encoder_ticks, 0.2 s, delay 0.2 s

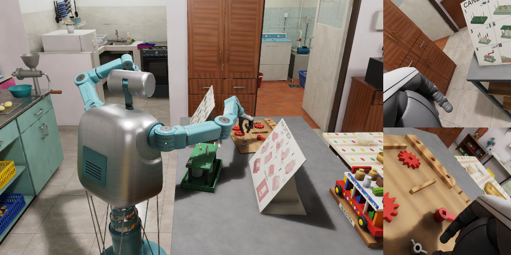R joints 97 27 -77 57 48 -80 64, 723 -291 84, 0 0 -100, 82 -57 -1, 7, tips 15 31 124, 16 62 125, 6 44 75. L joints 148 67 -104 109 92 -84 41, 499 327 283, 0 0 -100, -100 1 0, 15, tips 15 -25 124, 15 -68 125, 6 -44 74. Torso joints 226. Base. Camera -773 -1082 854, 71 57 -41, 63 -78 -1
3156,2355,1173,2691,2593,1132,2777,7,15,31,124,16,62,125,6,44,75,3732,2805,868,3287,3095,1095,2515,15,15,-25,124,15,-68,125,6,-44,74,226,0,0,2048

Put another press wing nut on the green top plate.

3135,2341,1173,2651,2581,1170,2769,7,15,31,124,15,62,125,6,44,74,3732,2805,868,3287,3095,1095,2515,15,14,-25,124,15,-68,125,6,-44,75,226,0,0,2048
